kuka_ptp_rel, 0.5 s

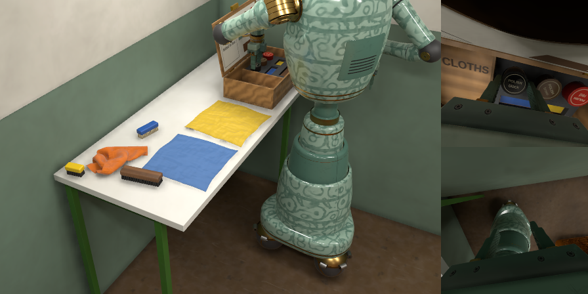R joints -49 20 2 138 45 -101 95, 106 -291 32, 0 0 -100, -77 -64 0, 64. L joints 59 24 -80 90 90 -102 132, 433 95 85, 0 0 -100, 58 -82 0, 53. Torso joints 420. Base. Camera -1387 1198 1075, 73 -37 -57, -45 -89 0

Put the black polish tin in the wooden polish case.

L: PTP_REL {A1 -0.12, A2 -0.08, A3 -0.02, A4 -0.21, A5 -0.20, A6 0.19, A7 -0.18}
L: GRIP(43.1)
